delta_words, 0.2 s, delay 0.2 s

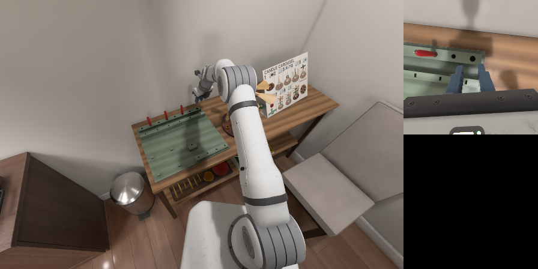R -18 660 780, -26 93 25, 78 4 63, 26. Camera 776, 0 79 61, 100 0 0

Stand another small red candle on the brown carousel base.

R left 42 down 3 near 12 tipaway 4 ccw 32 tipleft 9
